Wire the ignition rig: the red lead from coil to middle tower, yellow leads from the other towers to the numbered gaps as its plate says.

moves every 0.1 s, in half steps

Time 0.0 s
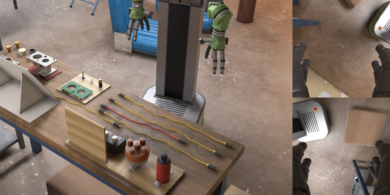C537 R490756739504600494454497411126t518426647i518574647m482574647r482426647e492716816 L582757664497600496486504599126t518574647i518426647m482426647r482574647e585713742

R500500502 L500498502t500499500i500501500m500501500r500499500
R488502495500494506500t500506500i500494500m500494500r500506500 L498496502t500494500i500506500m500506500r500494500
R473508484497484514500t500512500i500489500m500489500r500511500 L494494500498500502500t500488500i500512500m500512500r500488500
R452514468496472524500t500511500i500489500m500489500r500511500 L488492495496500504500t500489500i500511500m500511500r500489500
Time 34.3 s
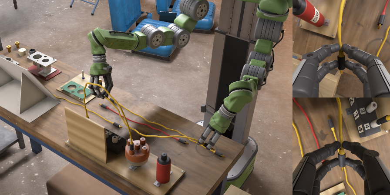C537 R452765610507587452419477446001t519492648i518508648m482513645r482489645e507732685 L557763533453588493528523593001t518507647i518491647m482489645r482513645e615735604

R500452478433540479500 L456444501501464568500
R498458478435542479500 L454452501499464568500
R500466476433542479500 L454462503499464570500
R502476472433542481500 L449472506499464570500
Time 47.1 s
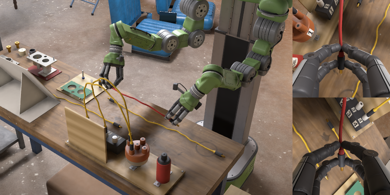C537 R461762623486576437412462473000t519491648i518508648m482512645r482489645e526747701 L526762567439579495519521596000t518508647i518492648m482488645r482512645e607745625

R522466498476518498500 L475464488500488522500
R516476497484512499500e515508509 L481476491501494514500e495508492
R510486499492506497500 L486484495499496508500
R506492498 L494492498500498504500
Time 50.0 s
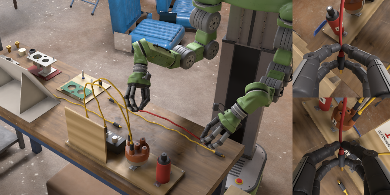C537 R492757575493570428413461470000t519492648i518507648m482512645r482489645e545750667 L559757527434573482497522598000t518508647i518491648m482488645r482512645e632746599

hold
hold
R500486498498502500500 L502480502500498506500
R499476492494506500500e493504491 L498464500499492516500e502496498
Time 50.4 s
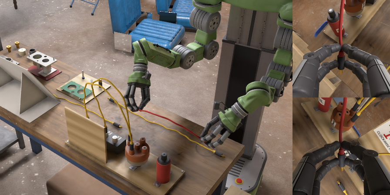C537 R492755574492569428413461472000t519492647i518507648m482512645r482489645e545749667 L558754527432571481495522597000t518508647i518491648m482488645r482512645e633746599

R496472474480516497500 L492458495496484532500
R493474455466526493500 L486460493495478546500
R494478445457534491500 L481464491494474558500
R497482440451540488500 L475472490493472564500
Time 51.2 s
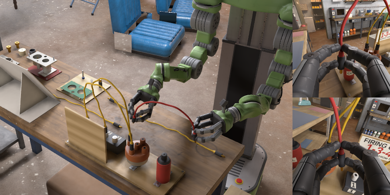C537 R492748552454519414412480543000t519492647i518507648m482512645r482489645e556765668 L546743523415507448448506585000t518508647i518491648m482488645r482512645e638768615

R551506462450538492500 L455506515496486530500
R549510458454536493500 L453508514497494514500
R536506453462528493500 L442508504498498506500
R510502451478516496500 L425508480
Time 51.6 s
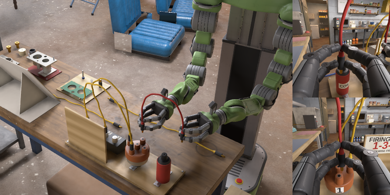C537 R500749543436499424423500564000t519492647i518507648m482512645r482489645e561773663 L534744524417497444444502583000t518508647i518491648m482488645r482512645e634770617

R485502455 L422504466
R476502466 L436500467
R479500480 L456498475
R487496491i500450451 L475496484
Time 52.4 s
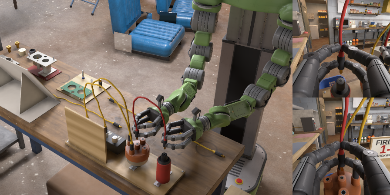C537 R495750535435498424424501565000t519492647i518506647m482512645r482489645e558771654 L521745516417497444444502583000t518508647i518491648m482488645r482512645e623763608

hold
hold
R504508502e500492502 L504508504502498500500e502492502
R506516502e502498504 L506518504
R504520502 L504520502
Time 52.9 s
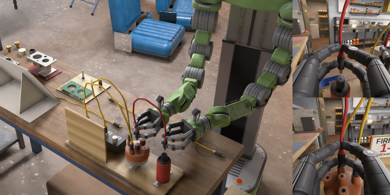C537 R495751535435498424424501565000t519492647i518506647m482512645r482489645e559770654 L521747516418497443443501582000t518508647i518491648m482488645r482512645e623763609

R502522500 L502520500
R502516500 L500514500
R502514502 L500516502
R498510498 L498508500
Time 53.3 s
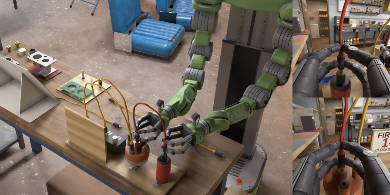C537 R495756535435498424424501565000t519492647i518505647m482512645r482489645e559772655 L521751516418497443443501582000t518508647i518491648m482488645r482512645e623765609

R494508496 L496506498
R498512496 L498512498
R500520498m500452461r500547461 L500518500502500498500
R500518498502500498500 L500518498
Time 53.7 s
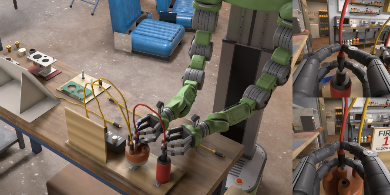C537 R495758534435497424424501565000t519492647i518505647m482512645r482489645e559773654 L520753516418497443443501582000t518508647i518491648m482488645r482512645e623765608

hold
hold
hold
R498518498e500494502 L500516500e502494500
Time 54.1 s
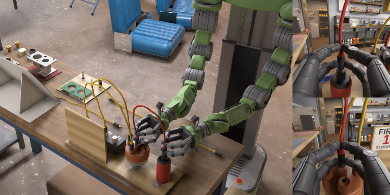C537 R495758534434499424424501566000t519492647i518505647m482512645r482489645e559773654 L520754516418498443443501582000t518508647i518491648m482488645r482512645e623766608

R498528496e500492502 L500526498e502498500
R498542494502498498500e500496500 L498540494502500496500e500506496
R497554492506498496500 L497554490505500492500
R495560488506500494500i500451452 L497566488
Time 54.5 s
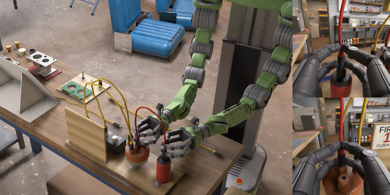C537 R495760534435498424424501565000t519493647i518504647m482513645r482489645e558771654 L520755516418498443443501582000t518508647i518491648m482488645r482512645e622765607

R493574485 L495572486507500492500
R493576485509500493500 L495576486
R493572485 L495570486
R495546492506500496500 L497544492504502494500
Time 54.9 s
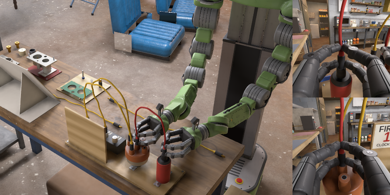C537 R495760534435498424424502565000t519493647i518504647m482513645r482489645e558771652 L520755516418497443443501582000t518508647i518491648m482488645r482512645e622765606

R498520498504500500500 L498520500502502496500
R498514500502500500500 L500514500502500498500
hold
L502514500
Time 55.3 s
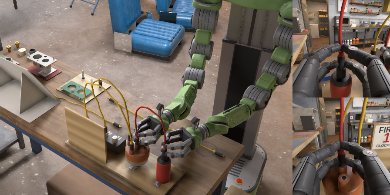C537 R495760534435497424424501565000t518493647i518504647m482513645r482489645e559772654 L521755516418497444444501583000t518508647i518491648m482488645r482512645e623766608

hold
hold
R498502498 L500502500
R498490498 L500494500
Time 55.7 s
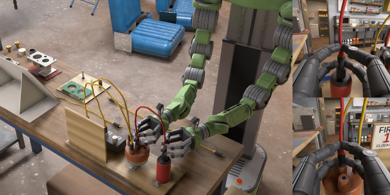C537 R495760534435498424424501565000t518493647i518504647m482513645r482489645e559772654 L520755516417498444444501583000t518508647i518491648m482488645r482512645e623766608

R500488498 L502492500
R500488498 L502492500
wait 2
R502494500t500535474i500455459m500455466r500543467 L502496502t500464473i500549457m500545465r500454465
R502498502500500500500t500519487i500474481m500472484r500526485 L502498504500500500500t500481487i500530479m500528484r500471483
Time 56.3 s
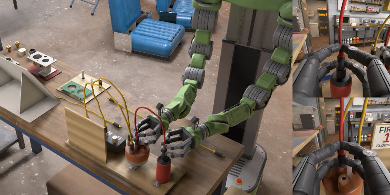C537 R495760534435499424424501565000t518493647i518504647m482513645r482489645e559771655 L520755516417498444444501583000t518508647i518491648m482488645r482512645e623765609

R502498502t500496498i500503497m500497499r500502499 Lt500503498i500501496m500503498r500497498
R504498502t500488500i500515500m500507501r500492502 L504498504t500511500i500489499m500493501r500507501
R506498504t500487501i500518501m500507501r500491502 L506498504t500512501i500488500m500492501r500508501
R507498509t500494501i500515502m500502501r500494502 L509498509t500507501i500492501m500495501r500504501
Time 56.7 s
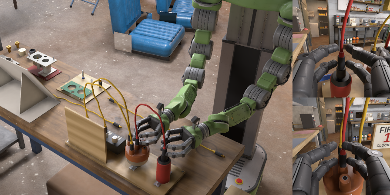C537 R496759534435500424424501565011t518483646i518510644m482519646r482484646e559771655 L521755516417499444444501583017t518517646i518484646m482483646r482518646e624765609

R514496523t500496500i500518502m500504500r500495500 L521498518t500504501i500494501m500495501r500504501
R523494540502498502500t500498500i500518502m500503500 L534492527t500502500i500497500m500498500r500502500
R528490552512490501500i500504501m500502500r500498500e512504549 L550488534498502496500i500498500
R524488556526482502500i500497500m500499500e506502529 L562488535499504492500e542516529
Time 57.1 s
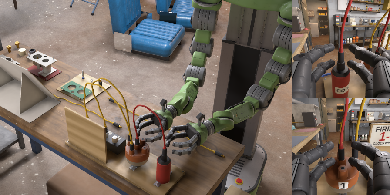C537 R500759541437503422422498563032t518479646i518527647m482522647r482479646e562772663 L528754521417500444444502583026t518521647i518479647m482479646r482521647e629767614

R512490553538474503500i500494500 L560490529499506488500
R500496548546468503500m500499500 L551498520497506484500
R492492548550464504500 L545496513496508480500
R486496549558460502500 L547500512496510476500
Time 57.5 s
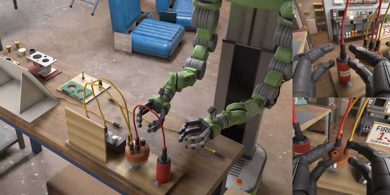C537 R501758552454527415411479541026t518479646i518521647m482521647r482479647e560767671 L539753526415509448449510585026t518521647i518479647m482479646r482521646e636769618

R480496551562454503500 L551498510496512474500
R476498550564452503500 L550500508496512474500
R470500550566452503500 L546502505496512472500
R464502551568454503500 L544504501496512470500
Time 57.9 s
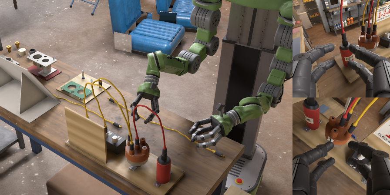C537 R497759563481564426406467495026t518479646i518521647m482521647r482479647e550753664 L550754528414524455459522589026t518521647i518479647m482479646r482521646e640767617

R458504553568454505500 L546504499494514469500
R454506555566454505500 L548506498494516467500
R448510556566456503500e433412437 L548508498495516464500e501486482
R441514562568456505500 L552512496493516459500
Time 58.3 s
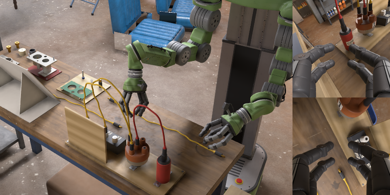C537 R487762575499592462416478450026t518479646i518521647m482521647r482479647e535734652 L560756527418543462476534591026t518521647i518479647m482479646r482521646e642763613

R433518569562460505500e438440447 L557518490493520453500e498484480
R420522580548468504500 L561526489492524445500
R407532587532478504500 L563532485491526437500
R403538591 L561538483491526433500
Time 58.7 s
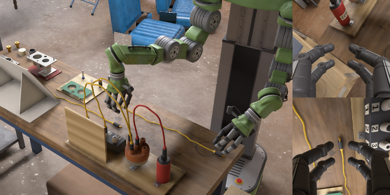C537 R473767590502600495431498427026t518479646i518521647m482521647r482479647e523726646 L571761525431566470502543590026t518521647i518479647m482479646r482521646e641756605

R403544587 L557548482491526435500e478454468
R412546576 L549554484491526439500e476466478
R427546561 L539560487490522445500
R449542540 L527560490493518455500
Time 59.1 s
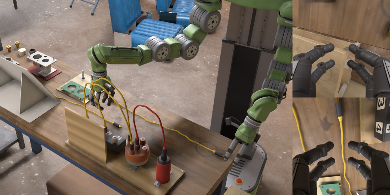C537 R451778609502600498433500426026t518479646i518521647m482521647r482479647e512731652 L585775521466591474542539582026t518521647i518479647m482479646r482521646e636750600

R470532524500500502500 L517550493494512469500
R489520511 L510538497497506484500
R500510504 L506524500
hold
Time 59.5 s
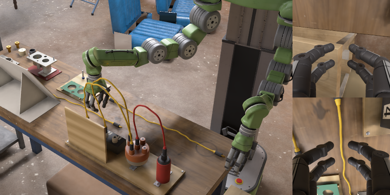C537 R446784612501600498433500426026t518479646i518521647m482521647r482479647e510734654 L587784520479594474553534578026t518521647i518479647m482479646r482521646e634752600

R504500502
hold
hold
hold
hold
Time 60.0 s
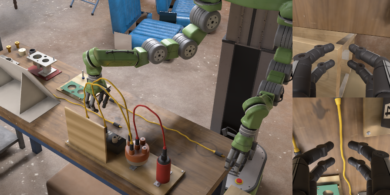C537 R446784612501600498433499426026t518479646i518521647m482521647r482479647e510734654 L587784520479594474552534578026t518521647i518479647m482479646r482521646e634752600

R504496498 L502500500
hold
hold
hold
R502502502t500501500i500498500m500498500r500502500
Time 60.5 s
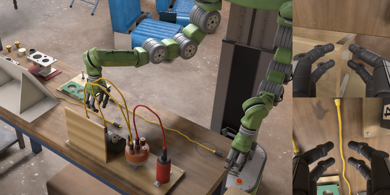C537 R446784612501600498433500426026t518479646i518521647m482521647r482479647e510734654 L587784519479594474552534578026t518521647i518479647m482479646r482521646e634752600

R502506500502498500500t500505498i500491497m500492497r500509497 L504498500
R502520500t500502500i500498500m500498500r500502500
R502532500500498500500t500505499i500492498m500492498r500508498
R502536502t500511496i500484494m500484494r500516494
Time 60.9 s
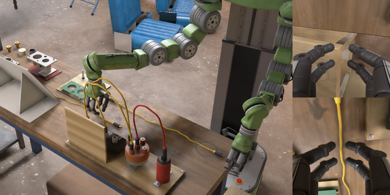C537 R446790611502600499434500425014t518484645i518514645m482514645r482486645e510736653 L587784519479594474552534578026t518521647i518479647m482479646r482521646e634752600

R502530500t500500501i500500501m500500501r500500501
R504522502t500500502i500501503m500501503r500499503
R504514502t500499503i500503504m500503504r500498504
Rt500503501i500498501m500498501
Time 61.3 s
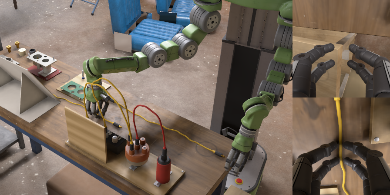C537 R446794612502600499434500425008t518487647i518511647m482512647r482489647e510739654 L587784519479594474552534578026t518521647i518479647m482479646r482521646e634752600

R502500500t500505500i500495500m500495500r500505500
Rt500505500i500495500m500495500r500506500
Rt500505500i500495500m500495500
Rt500505500i500495500m500495500r500506500
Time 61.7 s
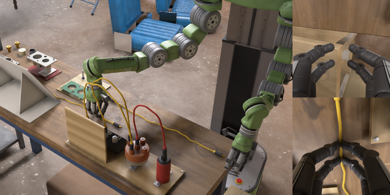C537 R446794612501600499434500425000t518492647i518507647m482508647r482492648e510739654 L587784519478594474552534578026t518521647i518479647m482479646r482521646e634752600

Rt500506499i500494499m500493499r500507499
Rt500507499i500493499m500493499r500508499
Rt500507499m500492498
Rt500510495i500484492m500484492r500517492
